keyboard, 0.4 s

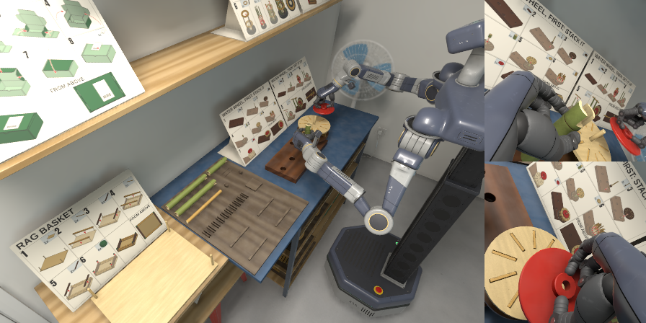R 406 793 1272, 0 100 -1, -100 0 -4, 17, tips 16 22 106, 18 64 108, 7 44 65, -10 43 57, -22 41 52. L 283 763 1035, 52 18 84, 85 0 -53, 12, tips 15 -29 124, 15 -66 125, 7 -45 63, -10 -43 56, -22 -42 51. Base. Camera 990, -2 67 74, 100 2 0

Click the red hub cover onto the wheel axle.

R> a1 s1 x16 L> a1 s1 x12 B 2 -8 0.3
